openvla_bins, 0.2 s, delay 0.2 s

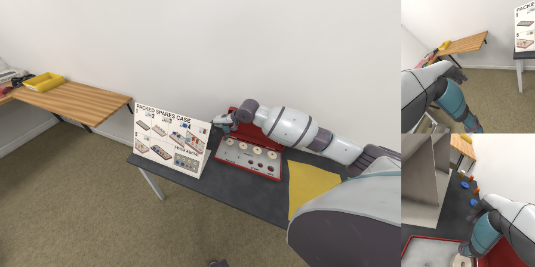R 110 5 815, 1 67 74, -75 -49 45, 64, tips 21 16 153, 29 100 154, 6 100 155. L -634 233 290, 0 67 74, 38 69 -62, 119, tips 21 13 152, 30 -130 154, 6 -130 154. Base. Head -22 48. Camera 1485, 0 -67 -74

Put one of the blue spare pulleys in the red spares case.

105 118 145 128 119 118 137 128 128 128 128 128 128 128 128 128 128 128 128 128 128 128 255 128 128 128 128 128 128 128 128 128 128 128 128 128 128
